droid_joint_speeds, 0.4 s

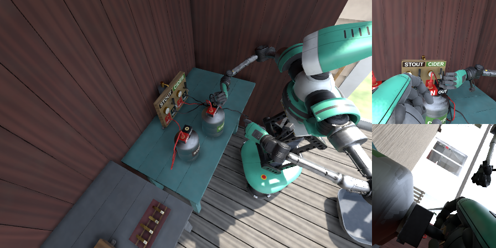R joints 39 63 -47 114 -43 27 25, 514 -92 1034, 86 48 -18, -49 87 1, 7, tips 16 32 105, 19 63 107, 6 45 62, -10 43 56, -22 42 51. L joints 90 103 -81 135 149 -41 -12, 336 161 1142, -18 -75 -64, -84 45 -28, 14, tips 17 -26 107, 17 -68 108, 6 -44 74, -10 -40 66, -22 -39 60. Torso joints 285. Base. Camera 581 677 1898, 10 -58 -81, -99 -1 -11

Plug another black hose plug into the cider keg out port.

[-0.05, 0.09, 0.06, 0.04, 0.06, 0.03, -0.02, 0.90, 0.003, -0.004, 0.002, 0.000, 0.000, 0.000, 0.000, -0.001, 0.013, 0.001, 0.001, 0.010, -0.001, -0.003, 0.007, -0.04, -0.14, -0.06, -0.02, -0.03, 0.02, -0.14, 0.85, 0.000, 0.000, 0.000, 0.000, 0.000, 0.000, 0.000, 0.000, 0.000, 0.000, 0.000, 0.000, 0.000, 0.000, 0.000, 0.000, 0.000, 0.000, 0.000]
